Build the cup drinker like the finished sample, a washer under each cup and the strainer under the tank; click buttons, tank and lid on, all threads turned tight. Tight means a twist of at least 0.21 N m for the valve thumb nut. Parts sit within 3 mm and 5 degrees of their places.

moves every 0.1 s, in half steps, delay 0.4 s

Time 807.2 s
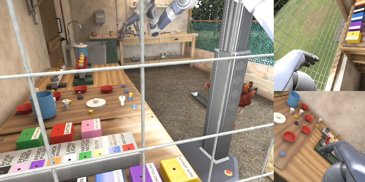C522 R480529518501600500408501462096t515488623i523606624m506606625r490540566l479539560e514520593 L581530354500600500546500589096t515512623i521394624m504394625r487393622l472396602e633532416

B547469515
B543471513
B538474512
B533477510
B527482508
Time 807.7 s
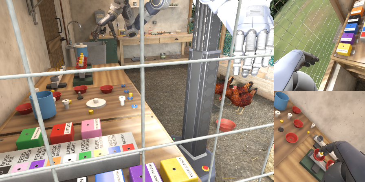C522 R445529517500600500410500456096t515488623i523606624m506606625r490540566l479539560e474520593 L557530359500600500541500591096t515512623i521394624m504394625r487393622l472396602e604532424

B520486506
B513491504
B506496502
R506498501
hold
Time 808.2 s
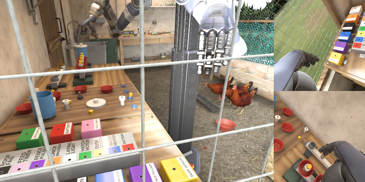C522 R422529515501600500412501452096t515488623i523606624m506606625r490540566l479539560e451520593 L540530362500600500537500593096t515512623i521394624m504394625r487393622l472396602e587532429

hold
hold
hold
hold
hold
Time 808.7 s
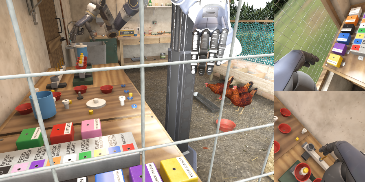C522 R420528514500600500412500452096t515488623i523606624m506606625r490540566l479539560e450520593 L539530362500600500536500593096t515512623i521394624m504394625r487393622l472396602e586532429

hold
R516496486500496500500t500502501i500497501m500498500
R530498467500490500500t500510501i500487501m500490500
R544510447500482500500t500511501i500486501m500488500
R558524430500478500500t500513501i501489500m500488500e481506456
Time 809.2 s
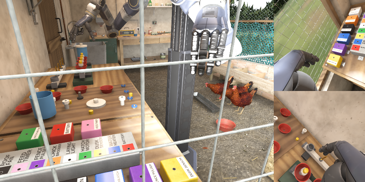C522 R419529514500600500412500452096t515488623i523606624m506606625r490540566l479539560e449520593 L538530362500600500536500593096t515512623i521394624m504394625r487393622l472396602e585532429

R570534415500476500500t500512500i501490500m500488500e478508445
R575540410500472500500t500512500i500489500m500488500e483512436
R577544408498470500500t500511500i500489500m500488500e488514432
R577548408498472500500t500511500i500489500m500488500e492514431
R575550410498472502500t500510500i500495500m500489500e496512429
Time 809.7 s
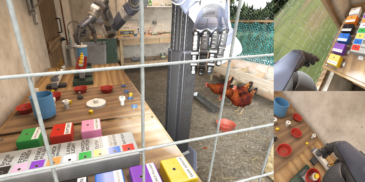C522 R430532500500600501420501440074t515502625i524590626m506592625r490540566l479539560e444521582 L538530362500600500536500593096t515512623i521394624m504394625r487393622l472396602e585532429

R575550410498472500500t500508500i500494500m500495500e500510428
R575550412498472500500t500502500m500497500e503510426
R575552412498470500500t500499500i500498500e507508424
R573554412498470500500t500508498i499495499m500494499r500500499l500500499e511504425
R573554412498472500500t500502500i500499500m500499500r500499500l501500500e515502423
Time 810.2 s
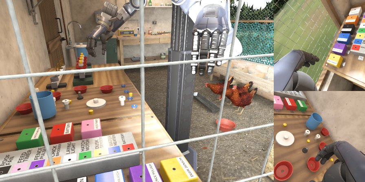C522 R453547472500600501441500419038t515520625i524574626m506573625r490540566l479539560e442524562 L539530362500600500536500593096t515512623i521394624m504394625r487393622l472396602e585532429

R572554414498472500500i500501500r500499500e521500422
R570556414498472500500r500500501e525498422
R568558413498472500500i500501500r500501500e529494421
R568558415498472500500e535492422
R561556425498474500500e536492430
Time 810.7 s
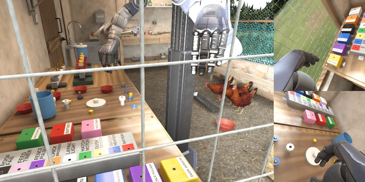C522 R471560449500600501463501407031t515524624i523570625m506570625r490540566l479539560e445525540 L539530362500600500536500593096t515512623i521394624m504394625r487393622l472396602e585532429

R550552435496478500500e537494442
R533542456496484500500e529496461
R519530474498490498500
R505514489 L500498504
R500502498498500500500
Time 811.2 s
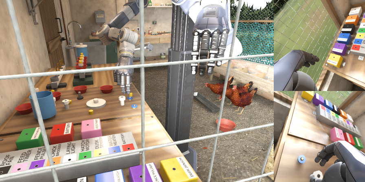C522 R491578425499600501490501400034t515522625i524571626m506571625r490540566l479539560e454523520 L539530362500600500536500593096t515512623i521394624m504394625r487393622l472396602e585532429

hold
hold
hold
hold
R500498504
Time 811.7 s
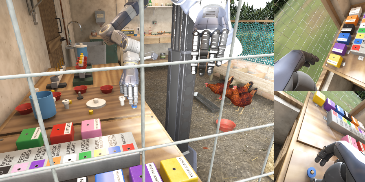C522 R494583421500600500495500400034t515522625i524571626m506571625r490540566l479539560e457523516 L538530362500600500536500593096t515512623i521394624m504394625r487393622l472396602e585532429

hold
hold
R502498504
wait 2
R500512502
R500526502
R502528502
R502524502t500505500i500495500m500496500
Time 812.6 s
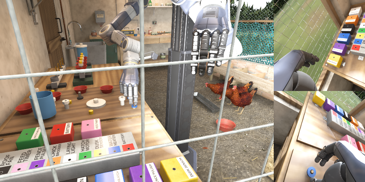C522 R494582421500600500495500400034t515522625i524571626m506571625r490540566l479539560e457523517 L539530362500600500536500593096t515512623i521394624m504394625r487393622l472396602e585532429

R500514502t500506500m500495500
R500506502t500506500i500494500m500495500
Rt500505500i500494500m500495500
Rt500503500i500497500m500498500
Rt500505498i500498499m500498499r500500499l500500499
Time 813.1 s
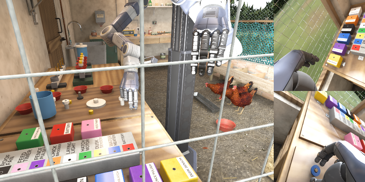C522 R494589421500600500495500400029t515525625i524569626m506569625r490540566l479539560e459525517 L539530362500600500536500593096t515512623i521394624m504394625r487393622l472396602e585532429

Rt501510497i499496498m500497498r500500497l500500498
R500496502t501512496i499495498m500496498l500500497
R500478504t501510497i499494498r500500497
R493456511498504500500m500496499r500500497l501500497
R470440529500510500500r500500497e467492526
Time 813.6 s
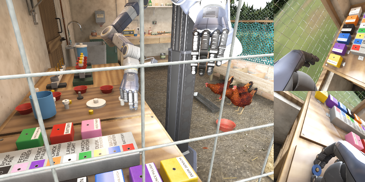C522 R493589421500600500495500400019t515530624i524564625m506564625r490540565l479539559e459525517 L539530362500600500536500593096t515512623i521394624m504394625r487393622l472396602e585532429

R446434550500516500500r500500497l501501498e455492545
R428436568500518500500r500500497l500500498e452498567
R416444579500520500500e456504582
R410452586502520500500r500501498l500500498e462504588
R407456588502520500500e467502591
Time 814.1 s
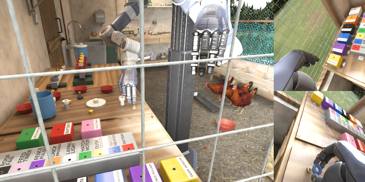C522 R489579425500600500490500401018t515530624i524564625m506563625r490540561l479539555e452524523 L539530362500600500536500593096t515512623i521394624m504394625r487393622l472396602e585532429

R407462588502522500500e475500592
R405466588502522500500r499501499l500501499e481498590
R405468588502520500500e487494591
R405470590500520498500e496492590
R405472590500520500500r500501499l500501499e500488589
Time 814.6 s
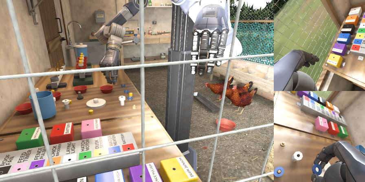C522 R463564449500600499469499405018t515530624i524564625m506563625r491541558l479540552e443525548 L538530362500600500536500593096t515512623i521394624m504394625r487393622l472396602e585532429

R405474588502520500500e505488581
R403476587502522500500e509486576
R403480587500522500500e514486572
R405482590500520500500e514484568
R403482589500520500500e515484560
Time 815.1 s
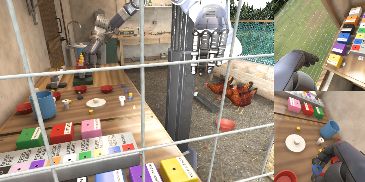C522 R436556473500600500451500413018t515530624i524564625m506563625r490542556l478541551e442523573 L538530362500600500536500593096t515512623i521394624m504394625r487393622l472396602e585532429

R403484589500522500500e516484550
R403488587502522500500e515484542
R403492587502520500500e512484536
R403494589500520502500e508484531
R405500590500520502500e507486525
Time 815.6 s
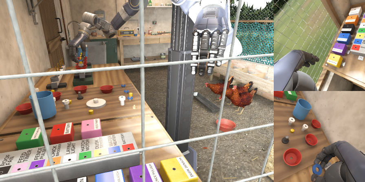C522 R412552494500600499436500423018t515530624i524564625m506563625r490542556l478541551e447519591 L539530362500600500536500593096t515512623i521394624m504394625r487393622l472396602e585532429

R405504588500522500500e502486516
R405512588500522500500e499488508
R408522586500520500500e496492502
R421536573500518502500e494498495
R439546557500516502500
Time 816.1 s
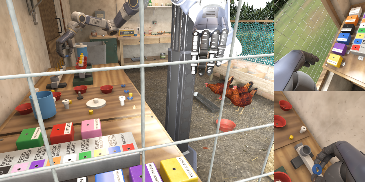C522 R385551519500600500422500437018t515530624i524564625m506563625r490542556l478541551e450515599 L538530362500600500536500593096t515512623i521394624m504394625r487393622l472396602e585532429

R464546536500512502500
R484540516502508502500
R498524504502504500500
R502506500
hold
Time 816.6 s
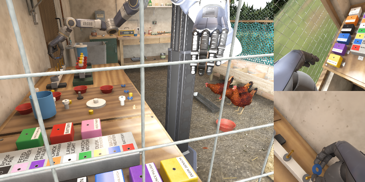C522 R364560538501600499413500452018t515530624i524564625m506563625r490542556l478541551e449515598 L538530362500600500536500593096t515512623i521394624m504394625r487393622l472396602e585532429

hold
hold
hold
hold
hold
R508504501
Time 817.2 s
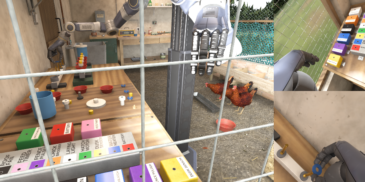C522 R363564539500600500411500454018t515530624i524564625m506563625r490542556l478541551e449516597 L538530362500600500536500593096t515512623i521394624m504394625r487393622l472396602e585532429

R514510502t500509498m500495498r500501499
R510514503
R504514502
R502520502
R502528500
R502536500t501508498m500499500
R502542500t501504499e505510493
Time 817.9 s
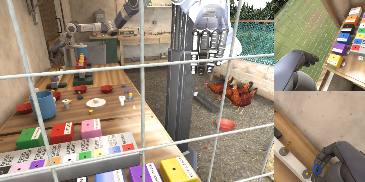C522 R364567539500600500411500454017t515531624i524564625m506562624r490543556l478541551e451518597 L538530362500600500536500593096t515512623i521394624m504394625r487393622l472396602e585532429

R502542502i500499500e503510492
R500536502t500503499m500499500e503510492
R500522502i500498501
R502500502t500502500i500500501
R502500502
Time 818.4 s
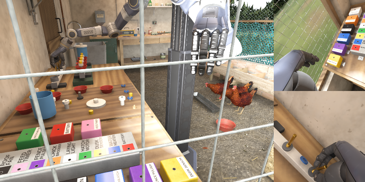C522 R364577539500600500411500454004t516539622i523558623m506559623r490543556l478541551e452521595 L538530362500600500536500593096t515512623i521394624m504394625r487393622l472396602e585532429

Ri500499500m500499500
Rt500503499
Rt500504499m500499500
Rm500499500
R502500502t500501500
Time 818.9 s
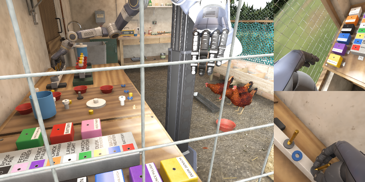C522 R364578539500600500411500454004t516538623i523556624m506558623r490543556l478541551e452522595 L538530362500600500536500593096t515512623i521394624m504394625r487393622l472396602e585532429

Rt500499500m500501500
R500498500t500498500i500502500m500502500
R502494500t500496500i500503500m500504500
R502478502t500496500i500505500m500505500
R502456502t500489501i500510501m500509501r500499502l500499502
R504428500500498500500t499489501i501510501m500508501r500498506l501498505
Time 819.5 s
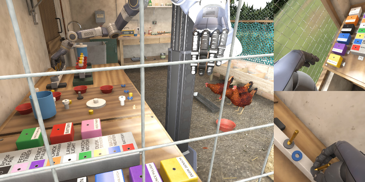C522 R364578539500600500411500454006t516537623i523557624m506559624r490543556l478541551e452521595 L538530362500600500536500593096t515512623i521394624m504394625r487393622l472396602e585532429

R508402497500494500500t499491501i501508501m500506501r500499504l500499504e486462520
R535396480500490500500m500503501r500497504e491462525
R565404461500486500500t500497500r500498504l500500502e499474524
R591430446500482500500t500498500i500501500m500501500e508492517
R606458434500482498500e511504509
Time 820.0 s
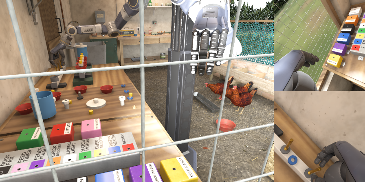C522 R365560539500600500413500451030t515525624i524570625m506570625r490541560l478540555e451517598 L538530362500600500536500593096t515512623i521394624m504394625r487393622l472396602e585532429

R613482428500482498500r500500502l500500502e512512501
R615496429500482498500t500500501e511520495
R615506429500482498500r500501501e509524489
R617514429498482500500r500501501l501499502e508526483
R615518429498482500500e503528476
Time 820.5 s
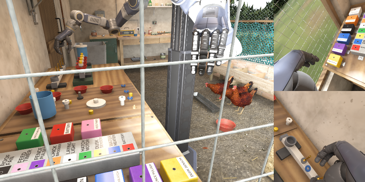C522 R389547524500600500421500439033t515522624i524571625m506571625r490539564l478540557e453515602 L539530362500600500536500593096t515512623i521394624m504394625r487393622l472396602e585532429

R613522430500482498500e498528468
R613528430500482498500e497530459
R613532430500482500500e499532456
R611536432500482500500e498534449
R610538434500482500500e500534444
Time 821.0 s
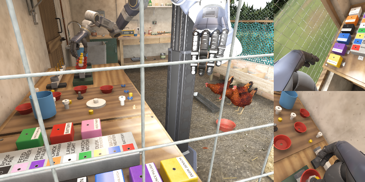C522 R423552502500600500433500426033t515522625i524571625m506571625r490540566l479539560e454522597 L539530362500600500536500593096t515512623i521394624m504394625r487393622l472396602e585532429

R608542434500482500500e503536438
R608544434498482500500e508536432
R606550436498482498500e514534433
R604554438500482498500e520532432
R595556443500484500500e525530438
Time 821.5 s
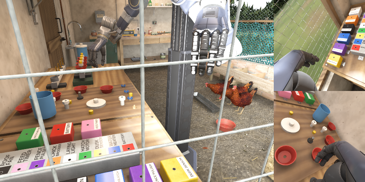C522 R453563483500600501447500415033t515522625i524571625m506571625r490540566l479539560e454531582 L539530362500600500536500593096t515512623i521394624m504394625r487393622l472396602e585532429

R582556451498486500500e526526449
R558550466498488500500
R534542482498492500500
R517526492498496500500
hold
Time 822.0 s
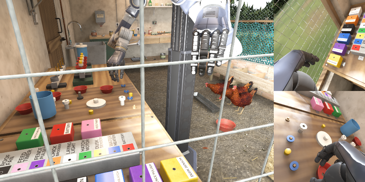C522 R477576467500600501459501409033t515522625i524571625m506571625r490540566l479539560e460540564 L539530362500600500536500593096t515512623i521394624m504394625r487393622l472396602e585532429

hold
hold
hold
hold
R500500504
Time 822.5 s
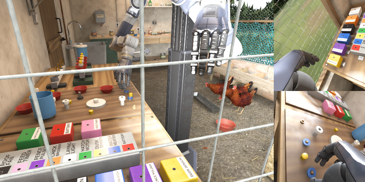C522 R482583464500600500463500407033t515522625i524571625m506571625r490540566l479539560e462542562 L539530362500600500536500593096t515512623i521394624m504394625r487393622l472396602e585532428

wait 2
R500510504
R502524504
R502528504
R502522502t500505500i500496500m500496500
R502514502t500506500i500490500
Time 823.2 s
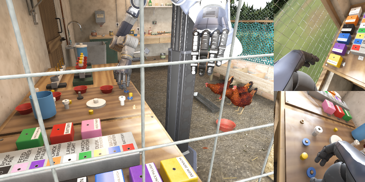C522 R481584465500600500463500407033t515522625i524571625m506571625r490540566l479539560e462542563 L539530362500600500536500593096t515512623i521394624m504394625r487393622l472396602e585532428

R502508502t500506499i500495500m500495500
Rt500506500i500495500m500495500
Rt500500499i499500500m500495500
Rt500501500i500498500m501500500
Rt501506498i499496499m500500499r500500499l500501499
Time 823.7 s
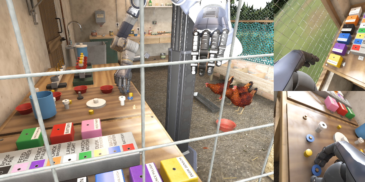C522 R482589465500600500463500407023t515527625i524564625m506567625r490540566l479539560e463542564 L539530362500600500536500593096t515512623i521394624m504394625r487393622l472396602e585532428

R500496504t501509498m500499499r500500497l501500497
R500476504500502500500t501508498l501500497
R497452506500504500500t501508498i499495498m500496499r500500497l501500497
R484428516500510500500r500500497l500500497e488492499
R464412530500516500500r500500497
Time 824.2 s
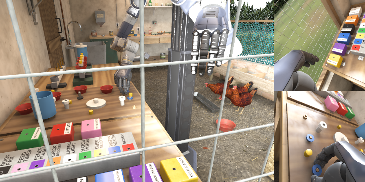C522 R482588465500600500463500407020t515530624i524564626m506564625r490540564l479539558e463542564 L539530362500600500536500593096t515512623i521394624m504394625r487393622l472396602e585532428

R442412548500520500500m500497499r500500497l500500498
R424420562500522500500t501509498i500494499r500500497l500501498
R411432572500522500500t501510498m500496499l500501498
R406446578502522500500r499501498e485474563
R402456579502524500500i499494498m500496498l500501499e490472567
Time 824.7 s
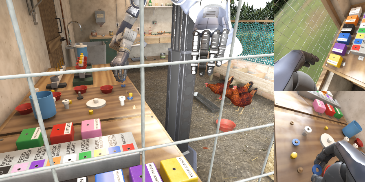C522 R472567472500600500451500413019t515530624i523564625m506564625r491540560l479539554e461540566 L539530362500600500536500593096t515512623i521394624m504394625r487393622l472396602e585532429

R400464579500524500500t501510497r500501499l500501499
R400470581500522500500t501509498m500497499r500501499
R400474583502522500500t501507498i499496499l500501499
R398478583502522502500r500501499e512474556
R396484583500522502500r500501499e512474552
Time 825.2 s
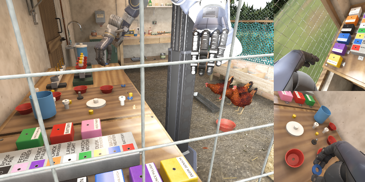C522 R445554493500600499433500426018t515530624i524563625m507564625r490541557l478541552e459534584 L538530362500600500536500593096t515512623i521394624m504394625r487393622l472396602e585532429

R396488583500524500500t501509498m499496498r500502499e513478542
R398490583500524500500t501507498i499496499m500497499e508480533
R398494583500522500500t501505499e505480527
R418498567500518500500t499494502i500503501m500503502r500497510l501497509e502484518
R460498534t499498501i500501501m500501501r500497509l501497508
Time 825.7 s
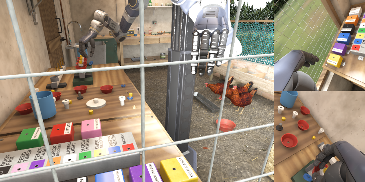C522 R417550516500600500418500442008t516537622i523559624m506561624r490543556l478542551e463527599 L538530362500600500536500593096t515512623i521394624m504394625r487393622l472396602e585532429

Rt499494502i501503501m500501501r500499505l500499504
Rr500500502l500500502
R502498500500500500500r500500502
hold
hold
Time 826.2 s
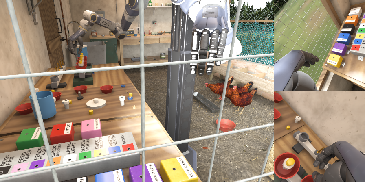C522 R403549527501600500413501451010t515536623i523560625m506561625r490540564l479539558e463524603 L538530362500600500536500593096t515512623i521394624m504394625r487393622l472396602e585532429

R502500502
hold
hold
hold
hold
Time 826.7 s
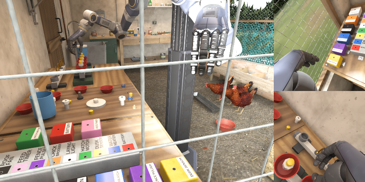C522 R403549527501600500413501451013t515533624i524561625m506561625r490540566l479539559e463524603 L538530362500600500536500593096t515512623i521394624m504394625r487393622l472396602e585532429

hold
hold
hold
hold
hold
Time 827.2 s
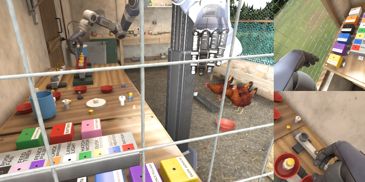C522 R403549527501600500413501451013t515533624i524561625m506561625r490540566l479539559e463524603 L538530362500600500536500593096t515512623i521394624m504394625r487393622l472396602e585532429

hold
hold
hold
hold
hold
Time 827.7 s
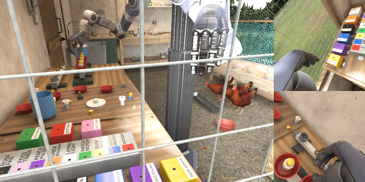C522 R403549527501600500413501451013t515533624i524561625m506561625r490540566l479539559e463524603 L538530362500600500536500593096t515512623i521394624m504394625r487393622l472396602e585532429

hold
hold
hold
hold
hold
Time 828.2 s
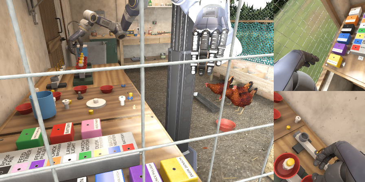C522 R403549527501600500413501451013t515533624i524561625m506561625r490540566l479539559e463524603 L538530362500600500536500593096t515512623i521394624m504394625r487393622l472396602e585532429

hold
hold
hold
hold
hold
